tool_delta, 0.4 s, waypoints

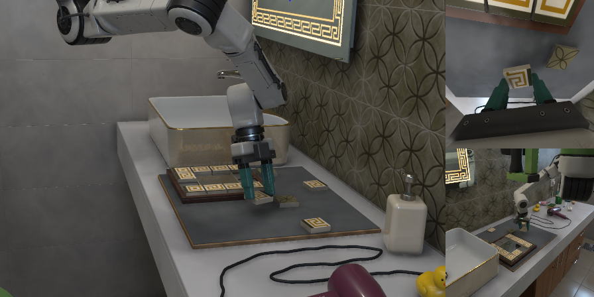R 100 486 1350, 19 94 -27, 83 -1 55, 49. Base. Camera 1349, 1 27 96, 100 -3 0

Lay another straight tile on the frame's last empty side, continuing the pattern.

R599560443509500523490 B500500500
